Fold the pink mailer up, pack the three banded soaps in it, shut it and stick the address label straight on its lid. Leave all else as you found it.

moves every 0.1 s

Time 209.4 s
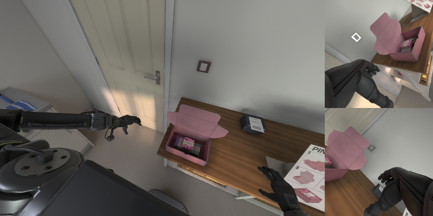C548 R599631276504582557505443582073t513496605i518582605m503582605r490583602l477580590e565608166 L452631328513598511426517435074t513504605i518418605m503417605r490417602l477420590e379550273 E519548

E393505
E425504
hold
hold
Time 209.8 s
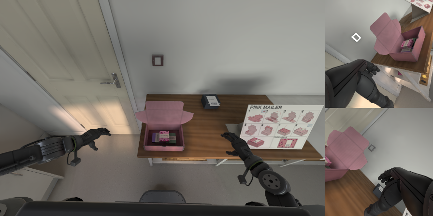C549 R580631304486582556480443580073t513496605i518582605m503582605r490583602l477580590e581608189 L425631308509598515449517416074t513504605i518418605m503417605r490417602l477420590e371549234 E501549

hold
hold
hold
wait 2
R487486511497500505500t500505500i500495500m500495500r500496500l500494502
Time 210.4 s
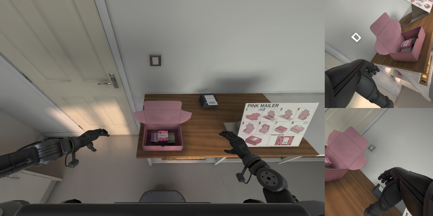C549 R578630306485582555479443579073t513496605i518582605m503582605r490583602l477580590e582608191 L423631307509598515451517415074t513504605i518418605m503417605r490417602l477420590e371549232 E500549

R475472523493499510500t500510500i500489500m500490500r500490500l500489502
R467462531491500513500t500511500i500488500m500488500r500489500l500488501e492532548
R465460534490500513500t500511500i500488500m500488500r500489500e493531558
R465460534490500514500t500511500i500495500m500495500r500490500e495527564
